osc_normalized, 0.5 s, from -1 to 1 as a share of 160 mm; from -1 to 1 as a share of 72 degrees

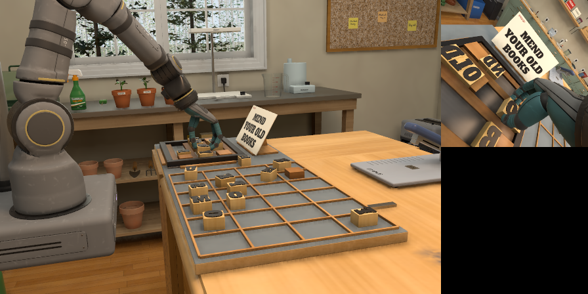R 404 219 55, -12 -3 -99, 99 -1 -12, 29, tips 13 19 104, 18 61 105, 3 61 105. Base. Camera 224 -803 297, 21 95 -23, 97 -23 -4

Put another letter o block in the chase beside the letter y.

[-0.005, -0.018, -0.042, -0.003, -0.071, 0.000, 0.65, 0.000, 0.000, 0.000, 0.000, 0.000, 0.000, 0.000, 0.000, 0.000, 0.000, 0.000, 0.000]
